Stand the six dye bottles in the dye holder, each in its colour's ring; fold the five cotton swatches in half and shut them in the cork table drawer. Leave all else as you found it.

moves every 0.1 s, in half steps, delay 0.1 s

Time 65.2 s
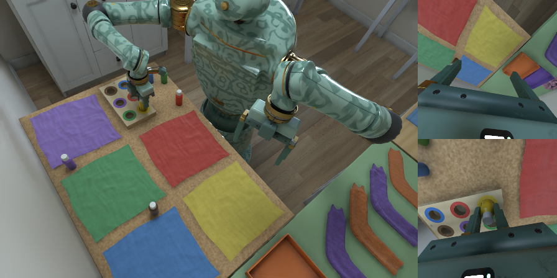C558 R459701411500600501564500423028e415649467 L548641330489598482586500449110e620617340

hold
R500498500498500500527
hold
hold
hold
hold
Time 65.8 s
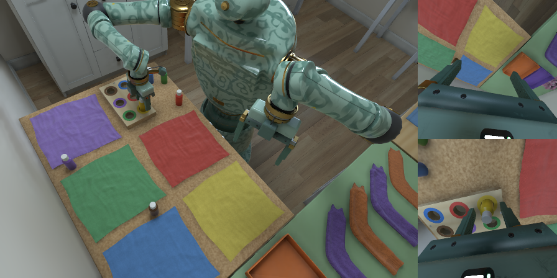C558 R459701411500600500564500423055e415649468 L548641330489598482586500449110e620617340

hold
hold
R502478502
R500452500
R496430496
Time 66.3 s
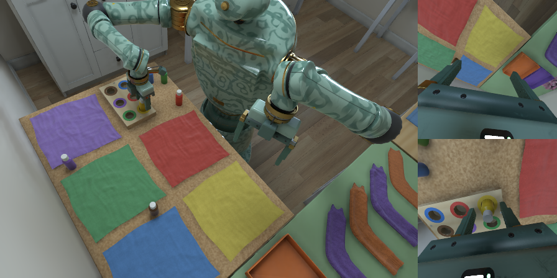C558 R459699411500600500563500423055e415648468 L548641330489598482586500449110e620617340

R491422489
R475438465497500506500
R459464442493500509500
R447484428491500511500
R443496426491500513500e507498467
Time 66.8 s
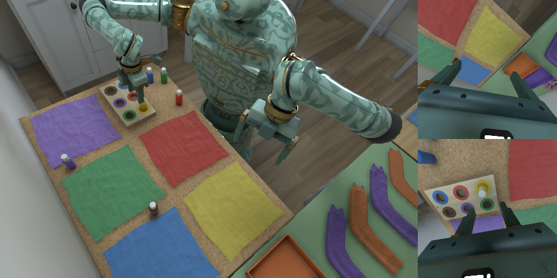C558 R454683403497600497564500423055e416638464 L548641330489598482586500449110e620617340

R443502424491500513500
R443502424489500513500
R443502424489500513500
R443502424489500513500
R443502422489500513500
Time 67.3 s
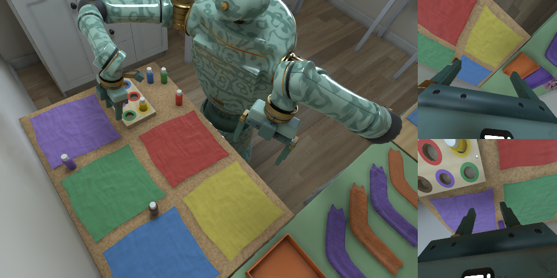C558 R438682382486598489563500423055e418637454 L548641330489598482586500449110e619617340

R443502424489500513500
R441504424489500513500
R441506426489500513500
R438510432491500509500
R436514437
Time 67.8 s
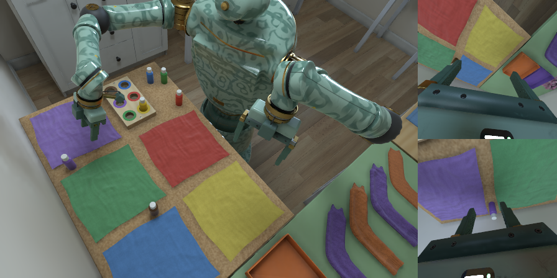C558 R422683361476595480563500423055e423638443 L548641330489598482586500449110e619617340

R439518446
R444518454
R457516466
R472512477
R485506488
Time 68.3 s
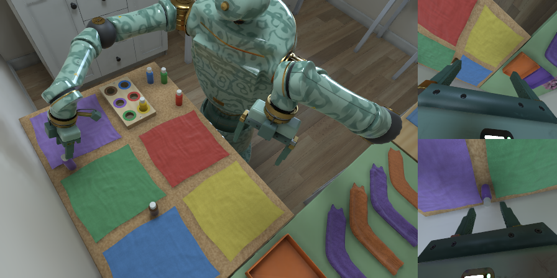C558 R407687347474594479563500423055e430640431 L548641330489598482586500449110e619617340

hold
hold
hold
R500528500e500524500
R500558500
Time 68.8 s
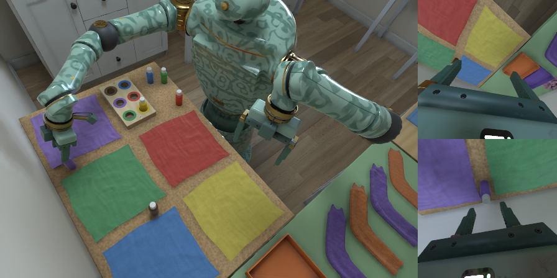C558 R405688346474594478563500423055e431641429 L548641330489598482586500449110e619617340

R502570500
R502562500
R502538500
hold
hold
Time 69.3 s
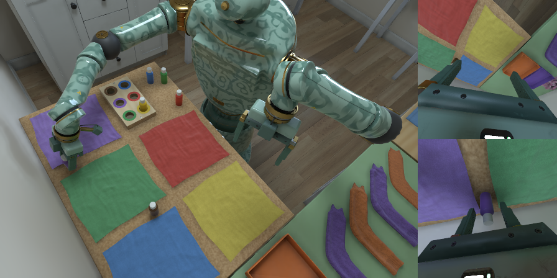C558 R405703346474594478563500423055e432650429 L548641330489598482586500449110e620617340

hold
R500498502
hold
R500498502500500500496
hold
R500498500500500500496
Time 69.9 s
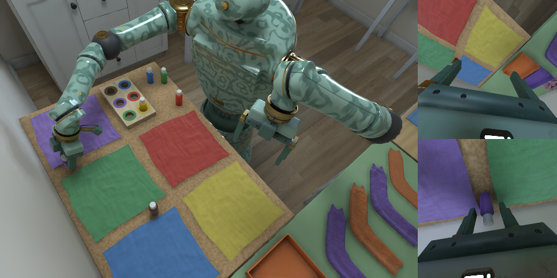C558 R405703346474594478563500423051e432650429 L548641330489598482586500449110e620617340

hold
R502498500500500500496
hold
R500498502500500500496
hold
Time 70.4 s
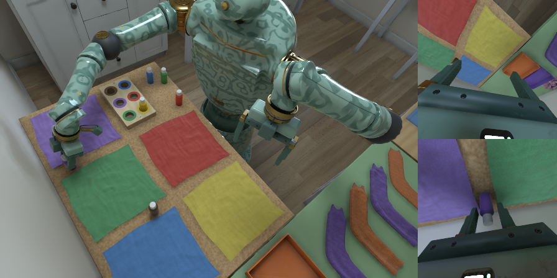C558 R405703346474594478563500423039e432650429 L548641330489598482586500449110e620617340

R500498502500500500496
hold
R502500500500500502496
hold
R500498500500500500496
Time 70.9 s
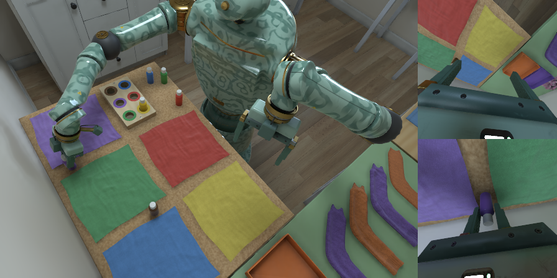C558 R405703346473594478563500423031e432650429 L548641330489598482586500449110e620617340

R500498502
R502498502500500500496
hold
R500498500
hold
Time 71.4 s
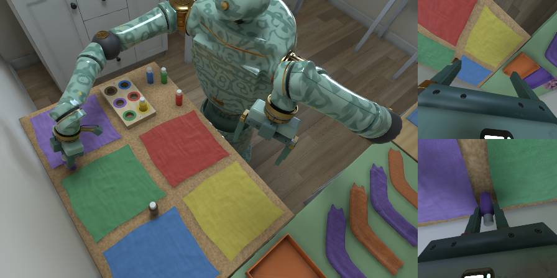C558 R405703346473594479563500423028e432650429 L548641330489598482586500449110e620617340

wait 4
R500498502
hold
R500498502
hold
hold
R500478502
R502456504
R507438513
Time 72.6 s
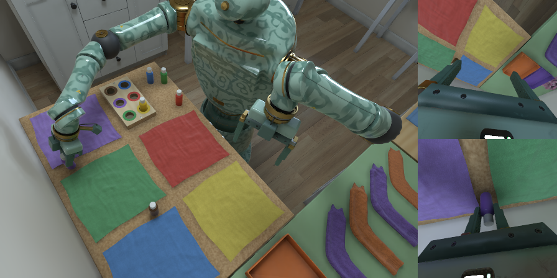C558 R405700346473594478563500423028e432649429 L548641329489598482586500449110e620617340

R512434525
R519454548
R529482569
R532496580e458504576
R532500580
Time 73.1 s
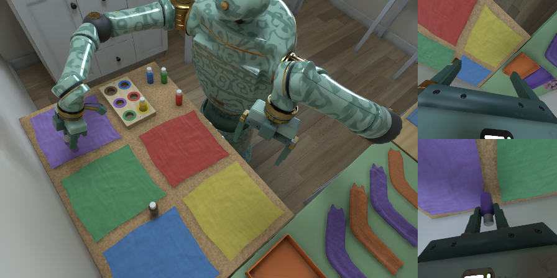C558 R410689358473594478563500423028e424641440 L548641330489598482586500449110e620617340

R533500578
R533500578
R534500580
R534500580
R534500580
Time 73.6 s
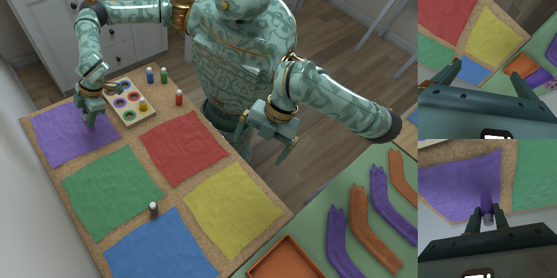C558 R419689379473594478563500423028e417642459 L548641330489598482586500449110e620617340

R532500580
R533500578
R534500580
R534498580
R533500578
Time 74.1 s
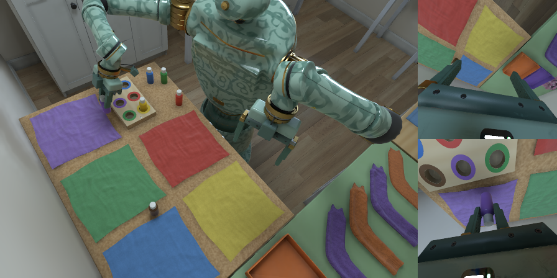C558 R428689401473594478563500423028e414642477 L548641330489598482586500449110e620617340

R529504569
R524508559
R515518536
R507526513
R502518502
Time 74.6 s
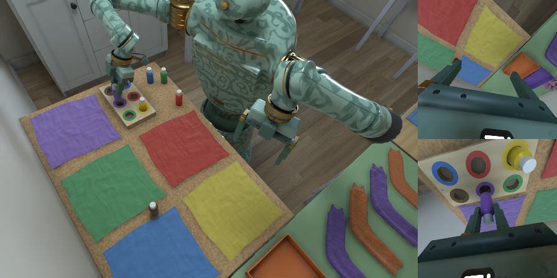C558 R434692415473594478563500423028e415643490 L548641330489598482586500449110e620617340

hold
hold
R502502502
R504506502
R504516502
R502526502
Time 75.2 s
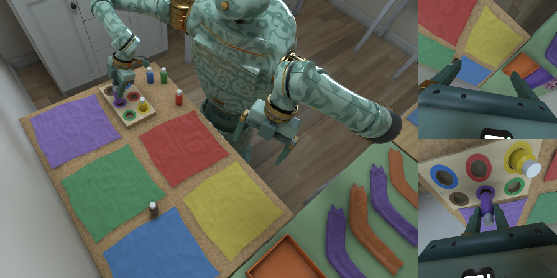C558 R435694415474594479563500423028e415644490 L548641330489598482586500449110e620617340

R502530502
R500524500
R502514500
hold
hold
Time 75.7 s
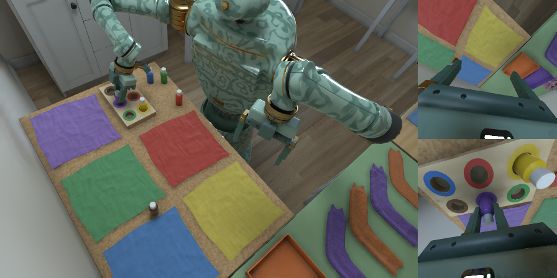C558 R435701415474594479563500423028e415646490 L548641330489598482586500449110e620617340

R500500502500500500527
hold
hold
hold
hold
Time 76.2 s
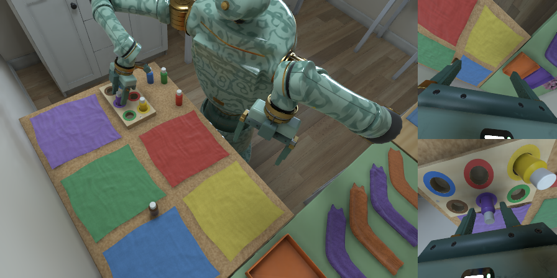C558 R435701415474594479563500423055e415646490 L548641330489598482586500449110e620617340

hold
hold
R500474500
R502448500
R504426498
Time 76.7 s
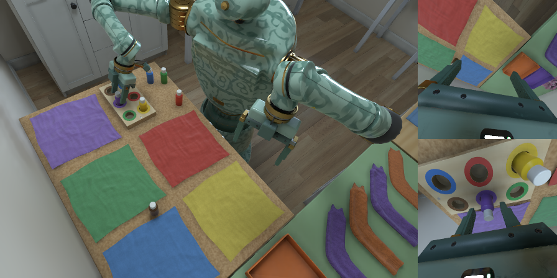C558 R435697415473594479563500423055e415646490 L548641330489598482586500449110e620617340

R507414491
R515428467498496500500
R528452444496490502500
R535478427496484504500
R540494419496480504500
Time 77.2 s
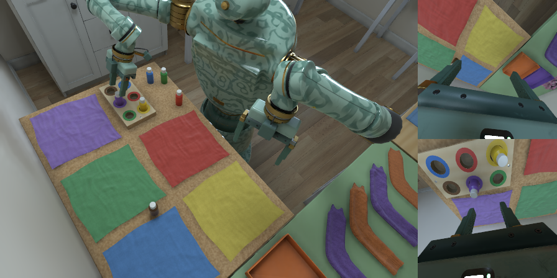C558 R439680406474593475567499426055e415638482 L548641330489598482586500449110e620617340

R543502414494480503500
R545504412494482503500
R545504412494482503500
R545504412494480503500
R545502412494480503500e523512424
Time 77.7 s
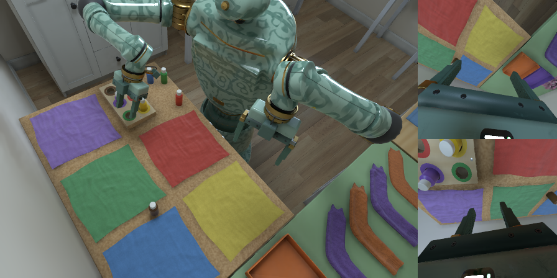C558 R451681382476591467579499439055e417637457 L548641330489598482586500449110e620617340

R545502412492482503500
R545504410492482503500
R545504410494482503500
R545502412494480503500
R545502412492480503500
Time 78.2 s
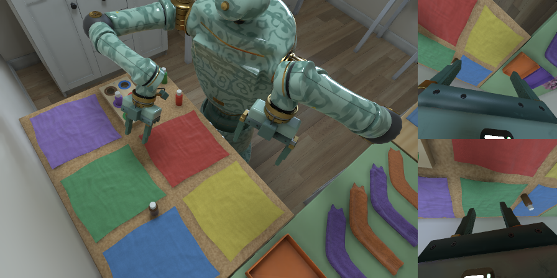C558 R463682357480589459589499454055e426639436 L548641330489598482586500449110e619617340

R545502410492482503500e548496440
R543504412494482503500
R540504418494480503500
R534506421492482503500e549498454
R528510418494490501500
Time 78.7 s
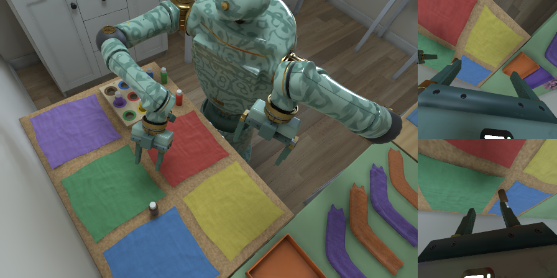C558 R474683333485586451596500471055e440639420 L548641330489598482586500449110e619617340

R524512414
R520516418
R513516427
R508514442
R506510462
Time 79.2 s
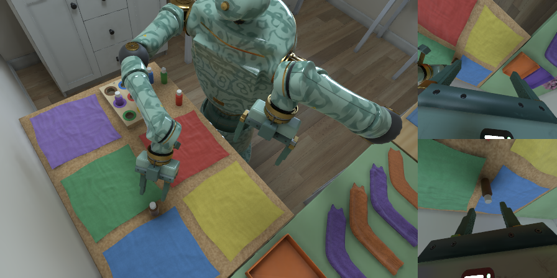C558 R480687312486585450596500473055e459641407 L548641330489598482586500449110e619617340

R502506480
hold
hold
hold
hold
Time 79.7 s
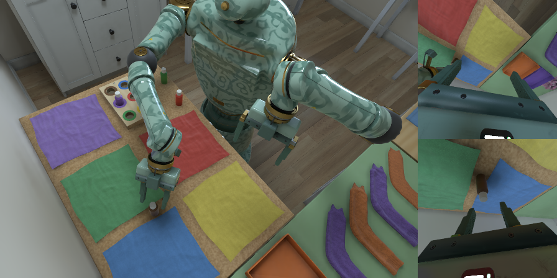C558 R480688308486585449596500473055e465642404 L548641330489598482586500449110e619617340

R498528502
R496556502
R496566500
R496562500
R498536502
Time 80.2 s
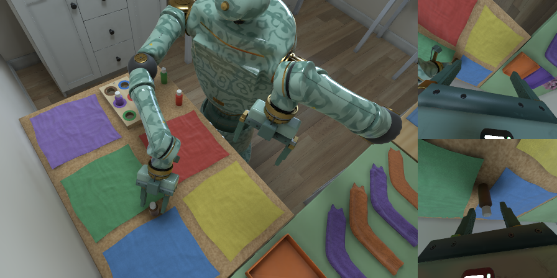C558 R480700308486585449596500473055e465648404 L548641329489598482586500449110e620617340

hold
hold
hold
R500498500500500500496
hold
R502498502500500500496
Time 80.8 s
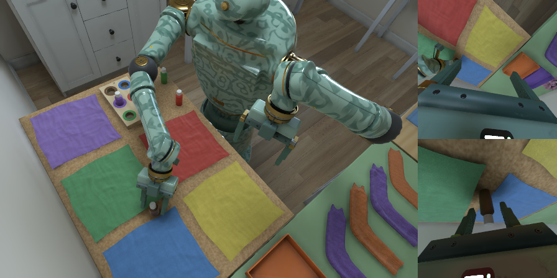C558 R479703308486585449596500473051e465651404 L548641330489598482586500449110e620617340

hold
R500500500500500500496
hold
R500498502500500500496
hold
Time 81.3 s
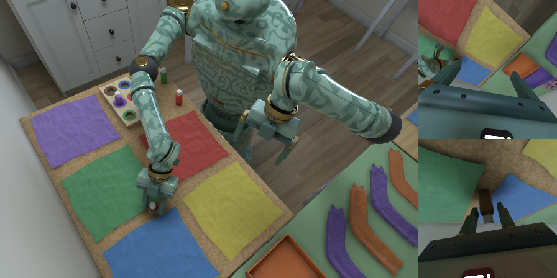C558 R479703308486585449596500473043e465651404 L548641330489598482586500449110e620617340

R500498502500500500496
hold
R502498500500500500496
hold
R500498500500500500496
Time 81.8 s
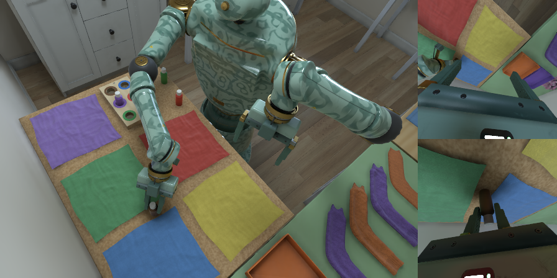C558 R479703308486585449596500473031e465651404 L548641330489598482586500449110e620617340

hold
R500500502500500500496
hold
hold
hold
R500478502
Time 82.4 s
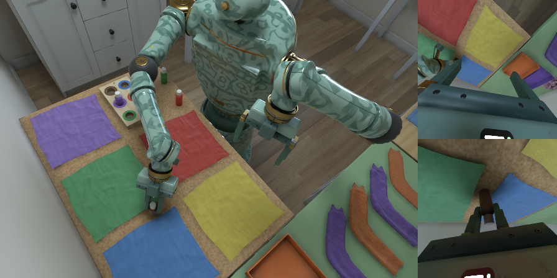C558 R479703308486585449596500473028e465651404 L548641330489598482586500449110e620617340

R500454502
R497430506
R493422513
R475440534e450472523
R456464556500502500500
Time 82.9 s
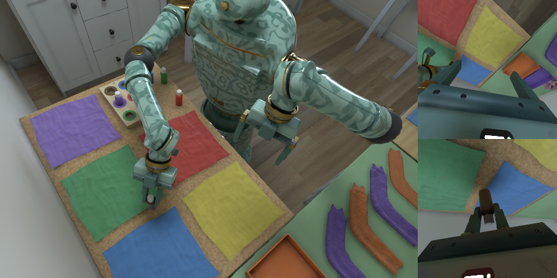C558 R477687311486585449596500473028e459642407 L548641329489598482586500449110e620617340

R445486567500504500500
R445496571500504500500
R445500571
R445502571502504500500
R443502573
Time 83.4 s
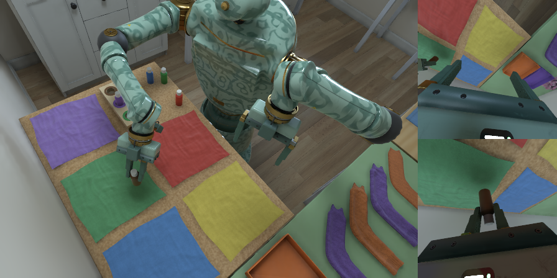C558 R463685328484585449596500471028e441640419 L548641330489598482586500449110e620617340

R443500573500504500500
R442500575e445506571
R445500573502504500500e451506572
R445500571502504500500
R445500571
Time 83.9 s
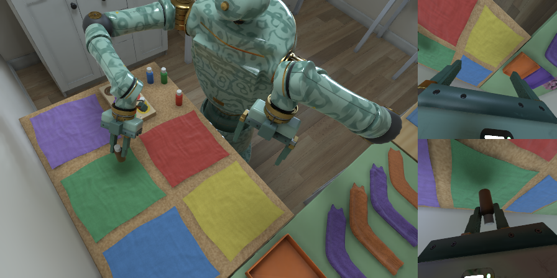C558 R448685348483585450594500467028e425640438 L548641330489598482586500449110e620617340

R443500573500504500500
R442500575
R443500573502504500500
R445500573
R445500573500504500500
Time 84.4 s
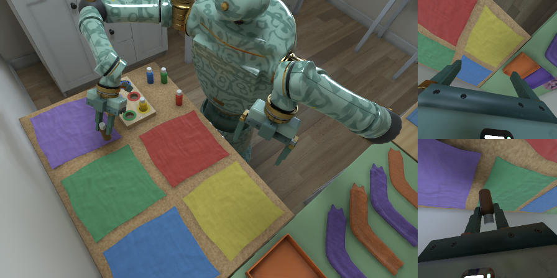C558 R433685368481585450593500464028e416640460 L548641330489598482586500449110e619617340

R445500571500504500500
R445500571500504500500
R447500573
R448498575502504500500
R456498576502504500500
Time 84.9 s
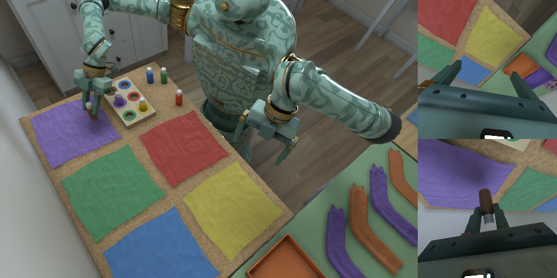C558 R418685388480585451592500462028e415642483 L548641330489598482586500449110e619617340

R480498580
R504500585
R520498586
R528498587
R530498585
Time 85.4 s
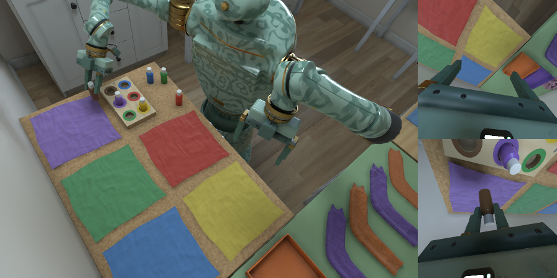C558 R417685411479585451592500461028e420643507 L548641330489598482586500449110e619617340

R528502583500500500500
R524516567
R518532546
R508538523
R501534508
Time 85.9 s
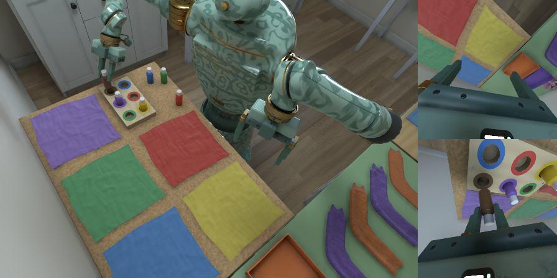C558 R423690428479585451592500461028e431645526 L548641330489598482586500449110e619617340

R502518500
hold
hold
hold
R502502502
R504508502
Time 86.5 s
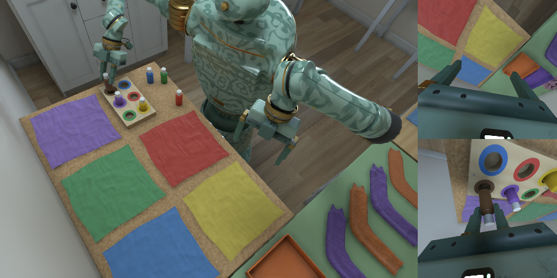C558 R423693428479585451592500460028e432645527 L548641330489598482586500449110e619617340

R504518502
R502528502
R502530502
R502526500
R502514500
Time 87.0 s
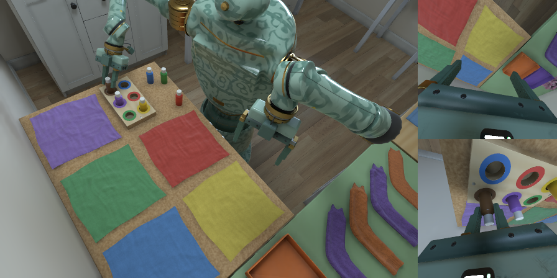C558 R424700429479585451592500460028e432645527 L548641330489598482586500449110e619617340

hold
hold
R500498502500500500522
hold
hold
hold
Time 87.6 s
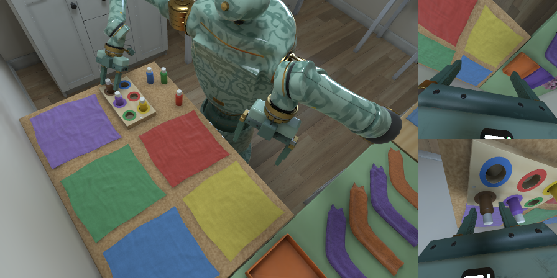C558 R424701429479585451592500460050e432645527 L548641330489598482586500449110e619617340

hold
hold
hold
R500476500
R500448500
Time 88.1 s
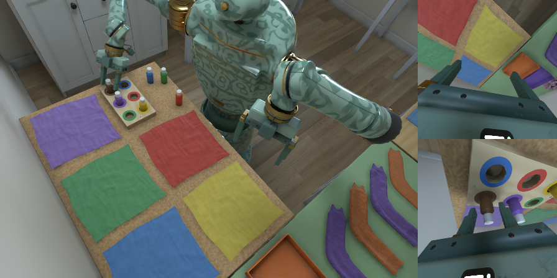C558 R424701429479585451592500460050e432645527 L548641330489598482586500449110e619617340

R502426496502502500500
R503418494506502497500
R503438492515506491500
R503466492523510486500
R503478490530512483500
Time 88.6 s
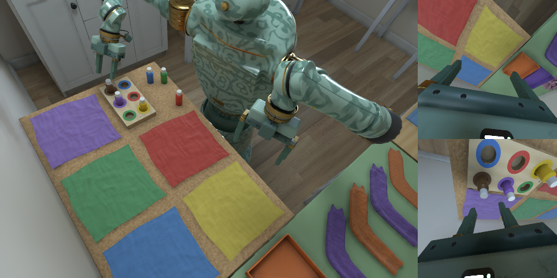C558 R424684428480588457591500458050e429644523 L548641330489598482586500449110e619617340

R503480488530512483500e455484421
R505482486530512483500e465478424
R507482489530512485500e473464429
R507484491527512487500e482456440
R503484492523510488500e489456451
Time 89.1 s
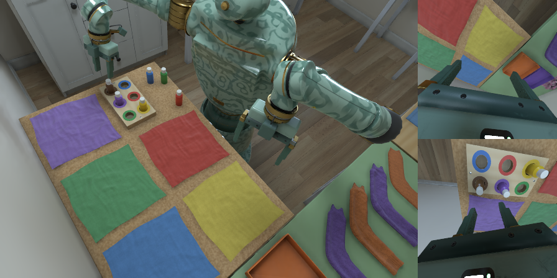C558 R425678425492598484585498448050e419638503 L548641330489598482586500449110e620617340

R503490494519508490500e496462463 Le500502500
R502492496513506493500e499472472
R500494498506504497500e501482488
hold
hold
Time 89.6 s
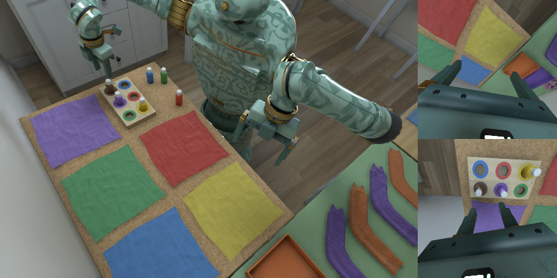C558 R425676423500600500581500442050e418629494 L548641329489598482586500449110e620617340

hold
hold
hold
B498502498
B493507493
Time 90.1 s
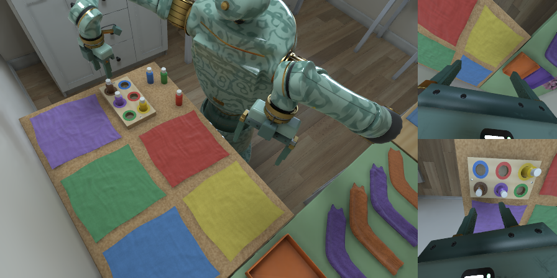C558 R425676423500600500581500442050e418629494 L548641330489598482586500449110e620617340

B487515485
B480524477
B475530471
B471535466
B468538463
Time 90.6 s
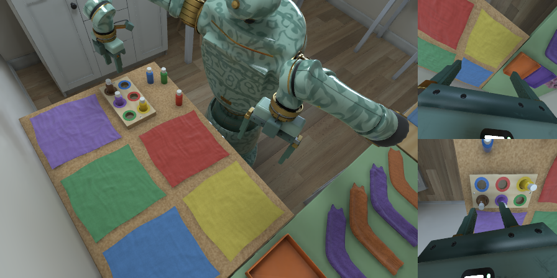C558 R435676433500600500577500437050e432629504 L551641332488598483583500444110e624617337

B467540462
B468539463
B470536464
B474531469
B478526475
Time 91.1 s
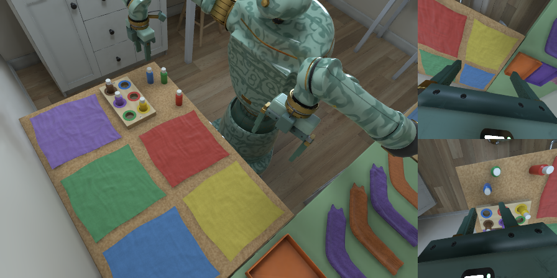C558 R459676452500600500567500426050e466629523 L560641335486598485574500432110e632617331

B484519482
B490511489
hold
hold
hold
